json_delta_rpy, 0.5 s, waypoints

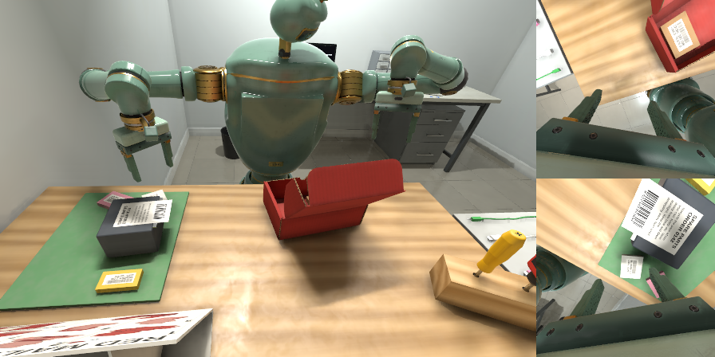R 425 -364 132, 1 2 -100, 72 -70 -1, 79. L 370 293 201, 21 5 -98, -55 -82 -16, 80. Base. Camera 969 -140 498, -80 11 -59, 10 99 5

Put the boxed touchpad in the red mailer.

{"right": {"position": {"x": -11.4, "y": -134.3, "z": -0.9}, "rotation": {"roll": -0.8, "pitch": 0.3, "yaw": 18.9}}, "left": {"position": {"x": 0.1, "y": 0.2, "z": -0.1}, "rotation": {"roll": 0.1, "pitch": 0.0, "yaw": 0.0}}, "base": {"forward": 0.1, "left": 0.0, "turn_left": 0.0}}
